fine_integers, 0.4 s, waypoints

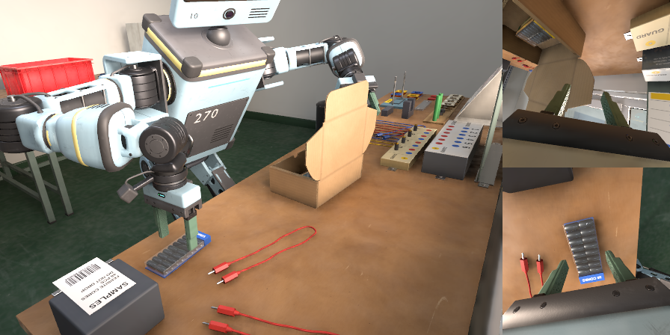R 450 -413 44, -2 -2 -100, -98 -18 2, 70. L 524 212 178, 64 -52 -57, 64 77 1, 58. Base. Camera 978 -711 445, -65 64 -40, 71 70 -5
45050,-41307,4379,24005,-19922,-18,6970,52369,21161,17825,7460,20696,-3828,5752,0,0,0

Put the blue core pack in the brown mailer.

45063,-41363,1784,23966,-19940,-10,6579,52348,21192,17856,7508,20662,-3832,5752,3,-6,0
